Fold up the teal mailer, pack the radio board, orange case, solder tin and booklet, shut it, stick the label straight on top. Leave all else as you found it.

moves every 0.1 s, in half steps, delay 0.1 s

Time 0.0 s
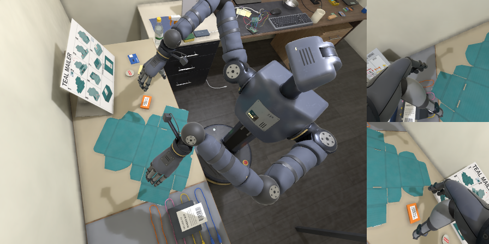C563 R484681386500600500424500435096t515488623i521606624m504606625r487607622l472604602e554619461 L497675285500600500576500565096t515512623i521394624m504394625r487393622l472396602e583653263

hold
R500496500 L500496500
R500488500e500488500 L500488500e500488500
R500476500e500474500 L500476500e500476500
R502466500e500464500 L502466500e500466498
R502458500e500460500 L502458500e500460500
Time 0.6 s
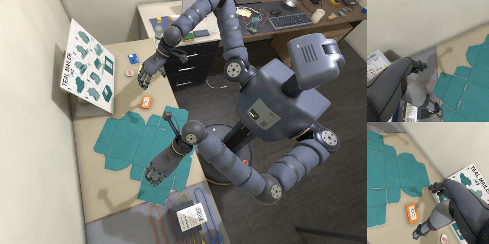C563 R484677386500600500424500435096t515488623i521606624m504606625r487607622l472604602e554616461 L497672285500600500576500565096t515512623i521394624m504394625r487393622l472396602e583650263

R500448500e502458500 L500450500e500454502
R500450500e502460500 L500450500e500454502
R500458500e500462500 L500456500e500458500
R500460498e500462500 L500460500e500462500
R500464498e500462500 L500464500e500464500
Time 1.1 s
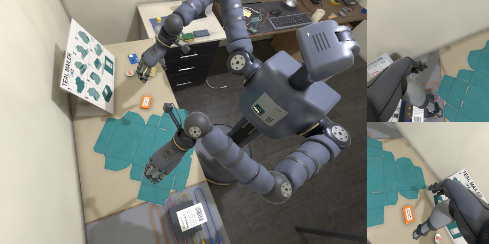C563 R484664386500600500424500435096t515488623i521606624m504606625r487607622l472604602e554605461 L497659285500600500576500565096t515512623i521394624m504394625r487393622l472396602e583638264

R502466500e500462500 L500466498e500464498
R502462500e500462500 L502464498e500462498
R500462500e500462500 L502462500e500462498
R500462500e500462500 L500462500e500462500
R500460500e500462500 L500460500e500462500
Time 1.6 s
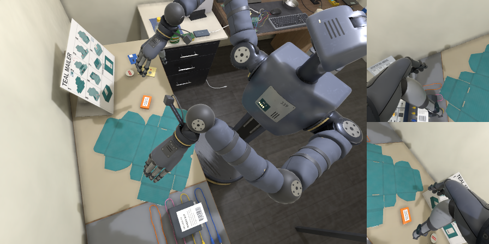C563 R484654386500600500424500435096t515488623i521606624m504606625r487607622l472604602e554594461 L498648285500600500576500565096t515512623i521394624m504394625r487393622l472396602e583628264

R500460500e500462500 L500460500e500462500
R500462500e500462500 L500462500e500462500
R502464500e500462500 L500464500e500464500
R502462500e500462500 L500462500e500462500
R500462500e500462500 L502462500e500462500
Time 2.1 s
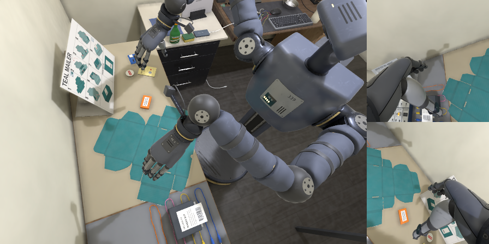C563 R484642386500600500424500435096t515488623i521606624m504606625r487607622l472604602e554581461 L497636285500600500576500565096t515512623i521394624m504394625r487393622l472396602e583615264

R500464500e498462500 L502464500e500464498
R500468498e498460500 L500468498e500466498
R500476498e498464500 L500476498e500472498
R500488500e498480500 Le500484498
L500498500
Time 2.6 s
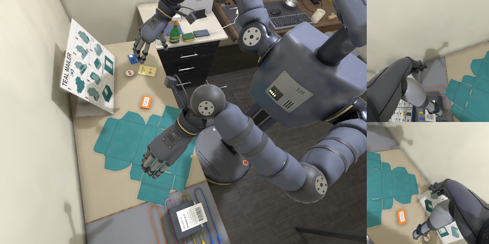C563 R484635385500600500424500435096t515488623i521606624m504606625r487607622l472604602e554573461 L498629285500600500576500565096t515512623i521394624m504394625r487393622l472396602e583608263

hold
hold
hold
R502498500
Re497518508
Re489544520
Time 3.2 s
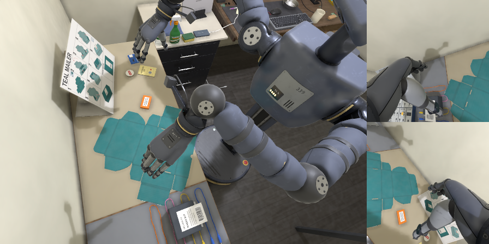C563 R484635386500600500424500435096t515488623i521606624m504606625r487607622l472604602e554572461 L497629285500600500576500565096t515512623i521394624m504394625r487393622l472396602e583607263

Re482560523
Re480562521
Re479562517
Re480560513
Re480556509
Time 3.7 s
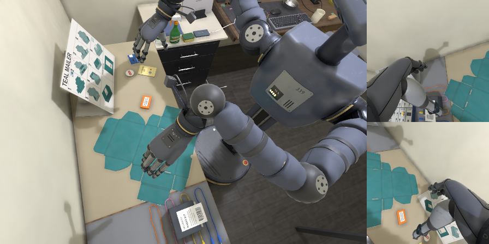C563 R484635386500600500424500435096t515488623i521606624m504606625r487607622l472604602e549587467 L497629285500600500576500565096t515512623i521394624m504394625r487393622l472396602e583607263

Re481552505
Re483546503
Re484544501
Re484542499
Re484540497
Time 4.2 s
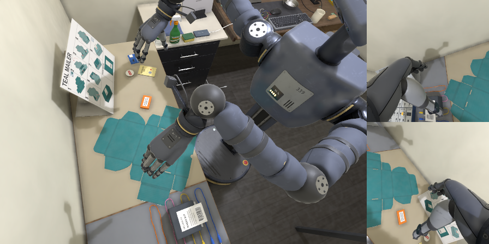C563 R484635386500600500424500435096t515488623i521606624m504606625r487607622l472604602e544604468 L497629285500600500576500565096t515512623i521394624m504394625r487393622l472396602e583607263

Re485536496
Re486532496
Re488528496
Re488526496
hold
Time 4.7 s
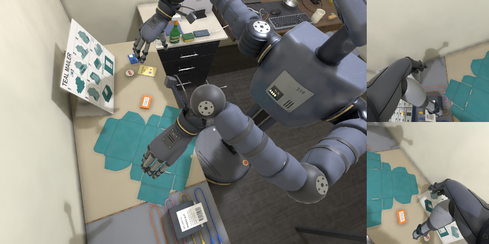C563 R484635386500600500424500435096t515488623i521606624m504606625r487607622l472604602e541613467 L497629285500600500576500565096t515512623i521394624m504394625r487393622l472396602e583607263

hold
hold
hold
B500500504
B500500516
B500500531
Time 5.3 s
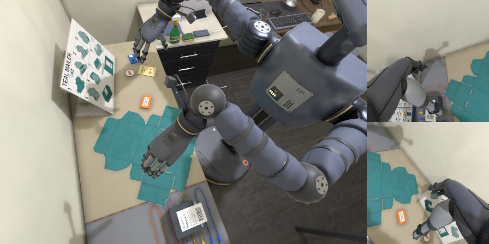C563 R484635385500600500424500435096t515488623i521606624m504606625r487607622l472604602e540613467 L498629285500600500576500565096t515512623i521394624m504394625r487393622l472396602e584607263

R501500494 L503500494 B500500546
B500500557
R503498492 L503500492 B500500565
R503498496 B500500568
B500500569
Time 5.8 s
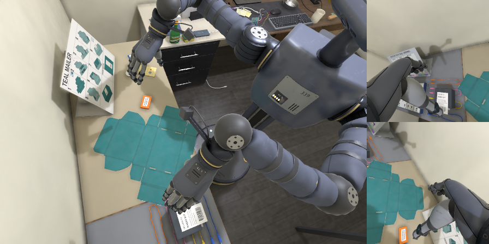C563 R483635358500600500437500422096t515488623i521606624m504606625r487607622l472604602e522613449 L514629262500600500563500578096t515512623i521394624m504394625r487393622l472396602e603607256

B500500566
B500500560
B500500551
B500500539
R499500504 L499498504 B500500525
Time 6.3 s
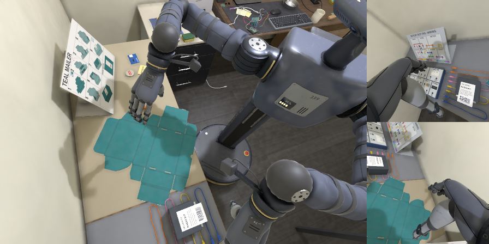C563 R488635323500600500458500409096t515488623i521606624m504606625r487607622l472604602e505613420 L542629237500600500542500591096t515512623i521394624m504394625r487393622l472396602e629607253

L497498506
R497500506 L495498505 B507500501
B519500499
B532500499
B543500500
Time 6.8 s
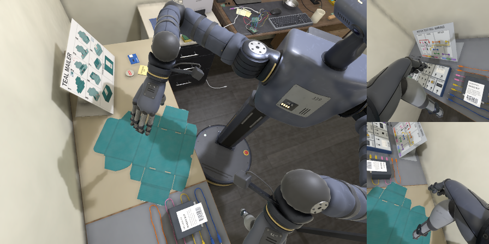C563 R489634315500600499462499408096t515488623i521606624m504606625r487607622l472604602e501613412 L546628232500600499538501592096t515512623i521394624m504394625r487393622l472396602e632607250

B552500501
B558500501
B561500501
B560500501
B557500501
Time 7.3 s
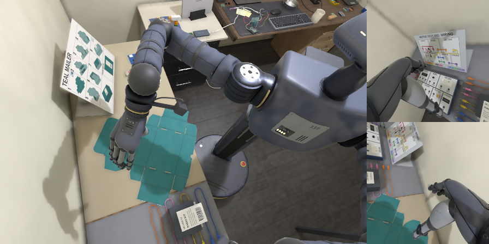C563 R476635283500600500462500408096t515488623i521606624m504606625r487607622l472604602e487613378 L534629200500600500538500593096t515512623i521394624m504394625r487393622l472396602e619607217

B552500500
B544500500
B532500500
B519500500
hold
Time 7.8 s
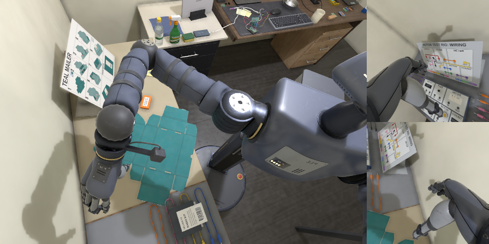C563 R467635260500600500462500407096t515488623i521606624m504606625r487607622l472604602e480613360 L525630177500600501538499593096t515512623i521394624m504394625r487393622l472396602e611607199

B501500496
B499500490
B500500483
B500500476
R496502499 L496502497 B500500469
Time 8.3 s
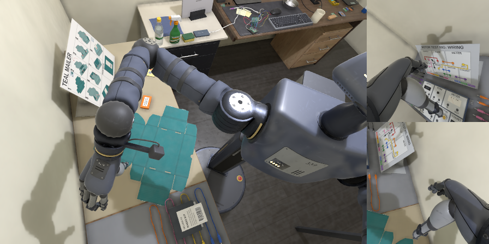C563 R466634265500600500459500409096t515488623i521606624m504606625r487607622l472604602e482613364 L520629180500600500541500591096t515512623i521394624m504394625r487393622l472396602e606607197

L497500504 B500500463
B500500458
B500500452
B500500447
R500500500 B500500442
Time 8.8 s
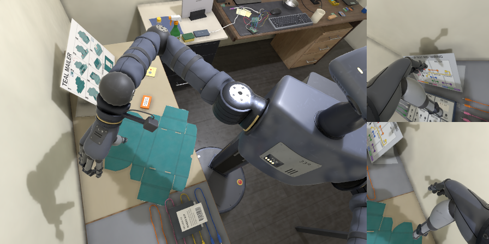C563 R461635289500600500445500417096t515488623i521606624m504606625r487607622l472604602e494613385 L501629196500600500555500583096t515512623i521394624m504394625r487393622l472396602e587607199

Re498508498 L498500500e500500500 B500500437
Le500498500 B500500433
B500500430
R502500502 B500500426
B500500423
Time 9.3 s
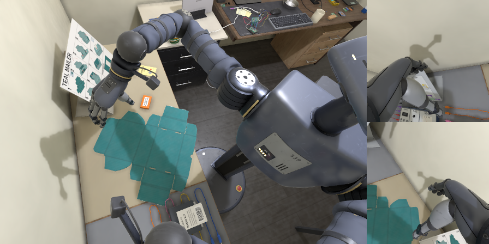C563 R460635322500600500427500431096t515488623i521606624m504606625r487607622l472604602e512614406 L478629223500600500573500569096t515512623i521394624m504394625r487393622l472396602e565607205

B500500421
B500500420
B500500418
B500500417
B500500417
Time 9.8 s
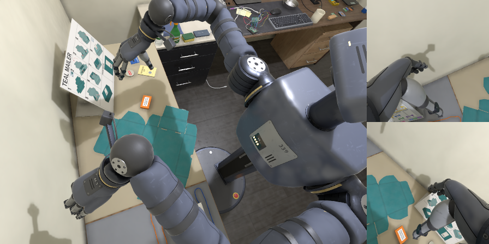C563 R474635370500600500408500460096t515488623i521606624m504606625r487607622l472604602e555614434 L457629270500600500591500540096t515512623i521394624m504394625r487393622l472396602e531607227

L502500500 B500500418
B500500419
B500500420
B500500422
B500500425
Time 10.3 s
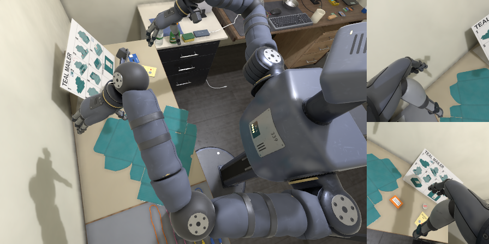C563 R500635408500600500400500490096t515488623i521606624m504606625r487607622l472604602e597614443 L453629319500600500599500510096t515512623i521394624m504394625r487393622l472396602e510607254

B500500429
B500500433
B500500437
B500500441
B500500445
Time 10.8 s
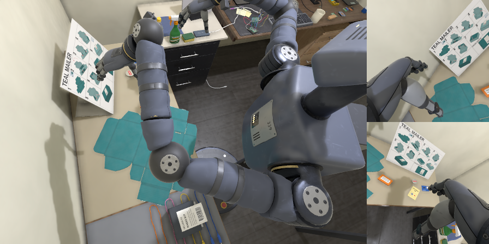C563 R528635430500600500401500514096t515488623i521606624m504606625r487607622l472604602e626614442 L461629355500600500599500486096t515512623i521394624m504394625r487393622l472396602e501607276

B500500451
L499498496 B500500457
R498500498 B500500463
B500500468
B500500475
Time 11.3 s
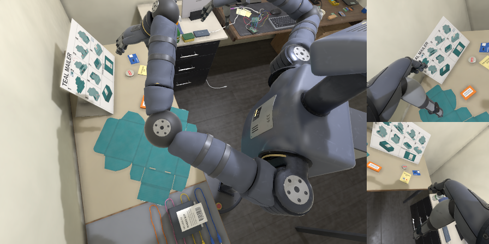C563 R553635443500600500406500533096t515488623i521606624m504606625r487607622l472604602e653614435 L473629382500600500594500467096t515512623i521394624m504394625r487393622l472396602e497607298

R498498500 B500500481
B500500488
R496500497 L498500498
hold
hold
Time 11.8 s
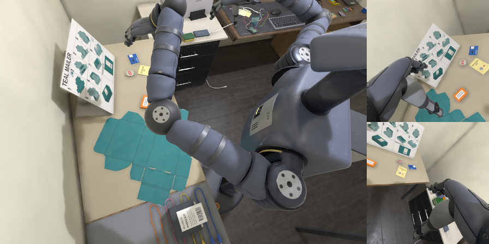C563 R560635446500600500408500538096t515488623i521606624m504606625r487607622l472604602e658614433 L477629388500600500593500462096t515512623i521394624m504394625r487393622l472396602e497607302

hold
hold
hold
hold
Li499500500m500513500r500505501
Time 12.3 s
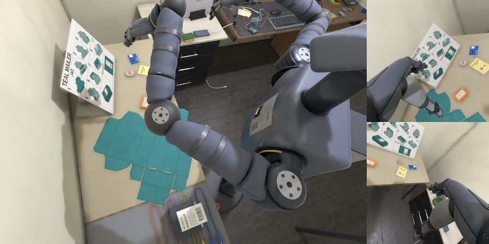C563 R560635446500600500408500538096t515488623i521606624m504606625r487607622l472604602e658614433 L477629388500600500593500462096t515512623i521394624m504394625r487393622l472396602e497607302

Li497500500m500539491r500528499l501515506
Li495500500m501557468r501560478l505546502
Li495500500m502547454r502559452l507563478
Lm502524459r504535447l506548454
Ll503520458
